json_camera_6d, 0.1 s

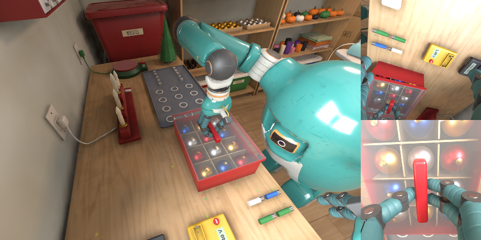R 110 34 561, 6 70 71, -95 25 -17, 11, tips 0 -13 145, 12 14 146, -12 14 147. L 201 179 256, -13 56 82, -80 43 -42, 126, tips 0 75 145, 12 -74 147, -12 -74 147. Base. Camera 534, -4 -72 -69
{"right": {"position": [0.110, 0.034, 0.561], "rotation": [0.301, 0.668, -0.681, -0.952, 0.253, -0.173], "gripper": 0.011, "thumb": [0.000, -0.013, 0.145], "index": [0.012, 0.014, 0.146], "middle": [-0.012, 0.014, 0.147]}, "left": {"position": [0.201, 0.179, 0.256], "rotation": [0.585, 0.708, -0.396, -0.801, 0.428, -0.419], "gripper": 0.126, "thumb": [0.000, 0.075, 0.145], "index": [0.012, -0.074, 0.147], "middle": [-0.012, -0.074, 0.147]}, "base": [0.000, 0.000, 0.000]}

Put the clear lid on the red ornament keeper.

{"right": {"position": [0.110, 0.038, 0.566], "rotation": [0.309, 0.666, -0.679, -0.949, 0.258, -0.178], "gripper": 0.000, "thumb": [0.000, 0.002, 0.138], "index": [0.012, 0.002, 0.142], "middle": [-0.012, 0.001, 0.142]}, "left": {"position": [0.201, 0.179, 0.256], "rotation": [0.585, 0.708, -0.396, -0.801, 0.428, -0.419], "gripper": 0.126, "thumb": [0.000, 0.075, 0.145], "index": [0.012, -0.074, 0.147], "middle": [-0.012, -0.074, 0.147]}, "base": [0.000, 0.000, 0.000]}
